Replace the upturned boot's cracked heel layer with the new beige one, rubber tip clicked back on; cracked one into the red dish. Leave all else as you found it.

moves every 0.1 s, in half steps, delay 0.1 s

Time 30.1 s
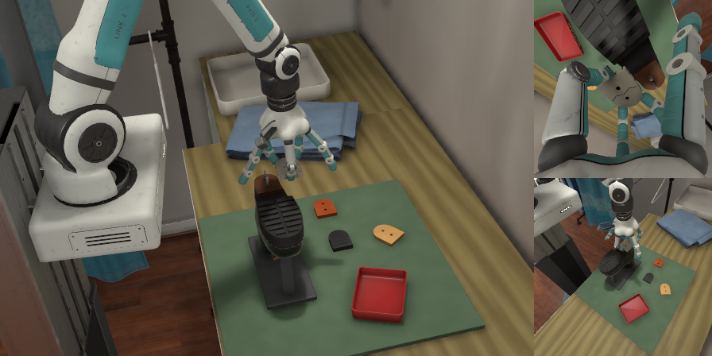C536 R497724569500600501485499599060t500464646i600467640m523531646r477532647l410471644e453577532

R581502439499510498500
R579508440499512498500
R577520441499512498500
R575530441500512500500
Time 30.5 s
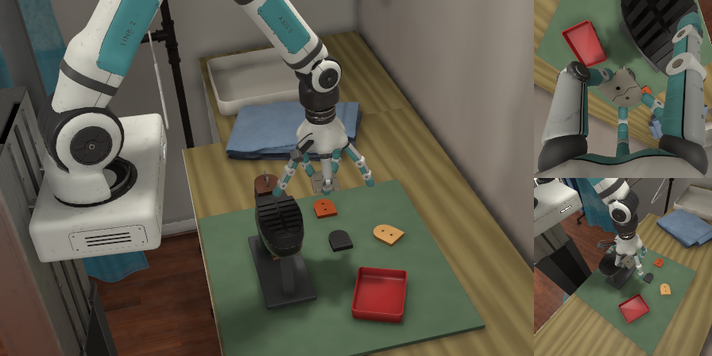C536 R518726554500600501495499600060t500464646i600467640m523531646r477532647l410471645e465582526

R570544445500514500500
R564558451499514498500
R552572460499514498500
R542580467499514498500
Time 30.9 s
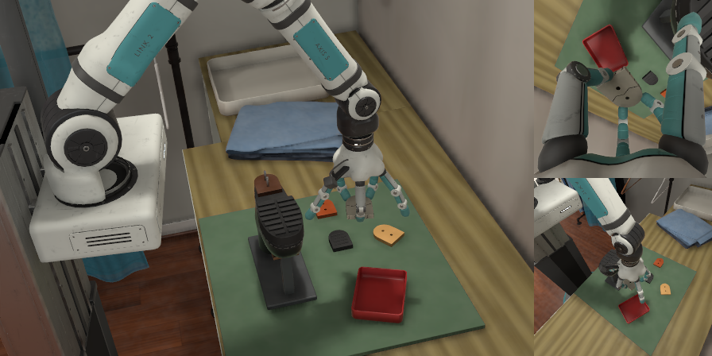C536 R532736543499600501504499600060t500464646i600467640m523531646r477532647l411471645e475590523

R530588475499512498500
R520594483499512498500
R509596489499512498500
R504594492499510498500
